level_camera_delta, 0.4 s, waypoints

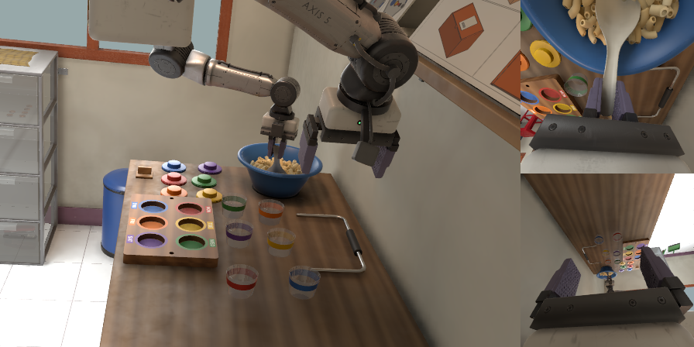R 153 302 795, -5 95 30, -99 0 -16, 94. L 124 613 1621, -1 100 -4, 97 0 -23, 18. Base. Camera 775, 5 39 92, 99 -13 0

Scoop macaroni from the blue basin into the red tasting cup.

R500500501 L503518518519500496482 B500500500
